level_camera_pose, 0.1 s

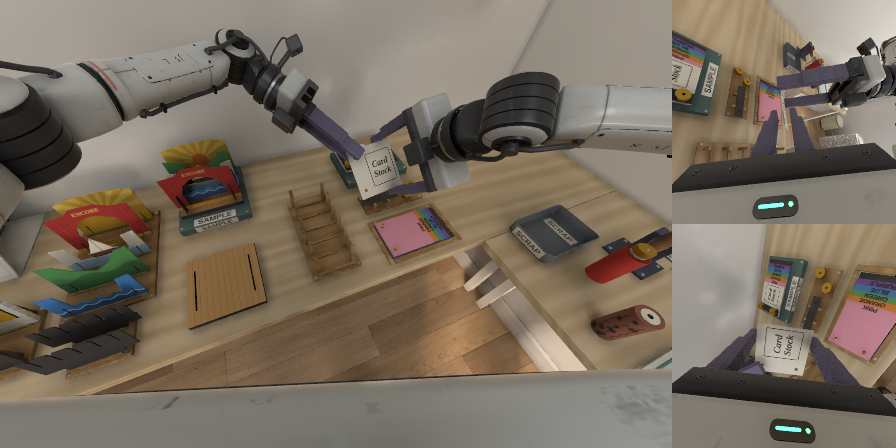R 105 329 392, -32 75 58, 35 67 -66, 100. L 34 306 396, 79 55 -26, 33 -74 -58, 22. Base. Head -2 54. Camera 502, 0 81 59, 100 0 0
R526582348468575558535567434100 L509577349579555474533426442022 B500500500 E500500

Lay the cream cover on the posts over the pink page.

R527583348469576557536565433097 L507576350
